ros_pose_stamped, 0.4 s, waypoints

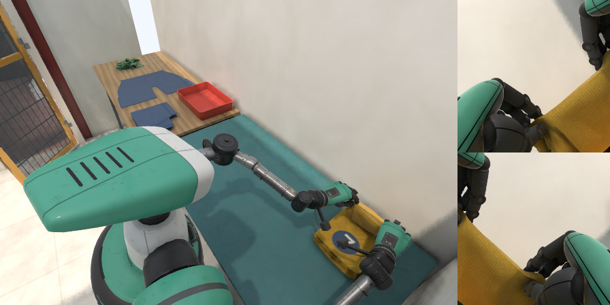R 718 -199 974, 66 23 -71, 64 33 70, 2, tips 14 44 122, 23 60 127, 2 61 128, -13 51 122, -27 51 109. L 701 -60 972, 69 -8 -72, -71 14 -69, 0, tips 20 -47 122, 24 -61 127, 4 -53 124, -12 -49 122, -28 -51 109. Base. Camera 73 -381 1717, 30 69 -66, 91 -42 -2
right_pose: {position: {x: 0.7182, y: -0.1988, z: 0.9741}, orientation: {x: 0.499, y: 0.780, z: 0.296, w: 0.235}}
right_gripper: {position: 0.0017}
right_thumb: {thumb_x: 0.0144, thumb_y: 0.0437, thumb_z: 0.1220}
right_index: {index_x: 0.0231, index_y: 0.0602, index_z: 0.1270}
right_middle: {middle_x: 0.0023, middle_y: 0.0605, middle_z: 0.1280}
right_ring: {ring_x: -0.0127, ring_y: 0.0509, ring_z: 0.1223}
right_little: {little_x: -0.0271, little_y: 0.0509, little_z: 0.1094}
left_pose: {position: {x: 0.7009, y: -0.0603, z: 0.9723}, orientation: {x: -0.598, y: 0.710, z: -0.270, w: 0.257}}
left_gripper: {position: 0.0000}
left_thumb: {thumb_x: 0.0203, thumb_y: -0.0466, thumb_z: 0.1219}
left_index: {index_x: 0.0240, index_y: -0.0611, index_z: 0.1274}
left_middle: {middle_x: 0.0039, middle_y: -0.0532, middle_z: 0.1242}
left_ring: {ring_x: -0.0123, ring_y: -0.0491, ring_z: 0.1220}
left_little: {little_x: -0.0280, little_y: -0.0514, little_z: 0.1094}
base: {forward: 0.0000, left: 0.0000, turn_left: 0.000}

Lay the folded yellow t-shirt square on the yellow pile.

right_pose: {position: {x: 0.6473, y: -0.2064, z: 0.9160}, orientation: {x: 0.497, y: 0.776, z: 0.304, w: 0.241}}
right_gripper: {position: 0.0000}
right_thumb: {thumb_x: 0.0193, thumb_y: 0.0727, thumb_z: 0.1062}
right_index: {index_x: 0.0193, index_y: 0.0348, index_z: 0.1158}
right_middle: {middle_x: 0.0045, middle_y: 0.0452, middle_z: 0.1201}
right_ring: {ring_x: -0.0122, ring_y: 0.0489, ring_z: 0.1215}
right_little: {little_x: -0.0270, little_y: 0.0509, little_z: 0.1094}
left_pose: {position: {x: 0.6311, y: -0.0684, z: 0.9149}, orientation: {x: -0.596, y: 0.706, z: -0.278, w: 0.264}}
left_thumb: {thumb_x: 0.0195, thumb_y: -0.0736, thumb_z: 0.1068}
left_index: {index_x: 0.0193, index_y: -0.0339, index_z: 0.1157}
left_middle: {middle_x: 0.0049, middle_y: -0.0461, middle_z: 0.1207}
left_little: {little_x: -0.0279, little_y: -0.0514, little_z: 0.1094}
base: {forward: 0.0000, left: -0.0001, turn_left: 0.000}
